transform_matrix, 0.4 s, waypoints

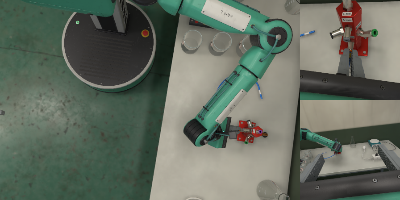R 565 -43 455, 8 99 -7, 99 -7 9, 110. L 434 646 68, -17 77 -61, 97 1 -26, 5. Camera 490 329 1169, -10 -1 -99, -16 99 0
right matrix: -0.084 0.993 0.080 0.565 0.079 -0.073 0.994 -0.043 0.993 0.090 -0.072 0.455; gripper: 0.110
left matrix: 0.192 0.967 -0.170 0.434 0.638 0.009 0.770 0.646 0.746 -0.256 -0.615 0.068; gripper: 0.005

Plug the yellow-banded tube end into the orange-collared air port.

right matrix: -0.084 0.993 0.079 0.565 0.077 -0.072 0.994 -0.044 0.993 0.090 -0.071 0.455
left matrix: 0.194 0.966 -0.173 0.434 0.641 0.009 0.767 0.641 0.742 -0.259 -0.618 0.067; gripper: 0.026
